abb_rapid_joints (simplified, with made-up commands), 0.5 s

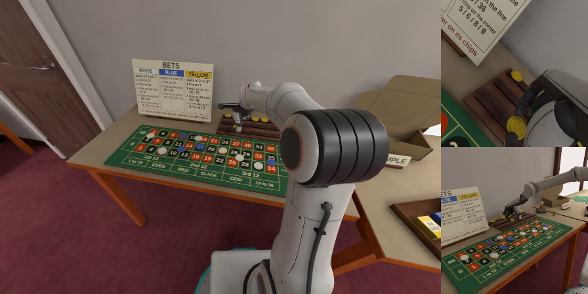R joints -4 14 97 -11 36 -7, 719 60 51, 3 0 -100, 100 4 3, 18, tips 24 39 155, 24 94 156, 9 62 96, -14 58 86, -31 57 78. Torso joints 335. Base. Camera 24 155 565, 73 -1 -69, -2 -100 0
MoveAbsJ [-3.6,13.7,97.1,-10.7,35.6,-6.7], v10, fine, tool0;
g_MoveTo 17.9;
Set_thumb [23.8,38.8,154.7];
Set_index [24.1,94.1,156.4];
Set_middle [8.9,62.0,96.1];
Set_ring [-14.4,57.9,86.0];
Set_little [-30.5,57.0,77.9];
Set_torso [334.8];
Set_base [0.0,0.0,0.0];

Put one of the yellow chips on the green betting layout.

MoveAbsJ [-5.3,3.5,113.2,-11.6,29.9,-1.6], v200, fine, tool0;
g_MoveTo 2.9;
Set_thumb [23.8,42.9,153.9];
Set_index [24.6,90.7,155.4];
Set_middle [8.9,63.2,93.6];
Set_ring [-14.4,58.9,83.4];
Set_little [-30.0,58.0,75.2];
Set_base [-0.1,-0.1,0.0];
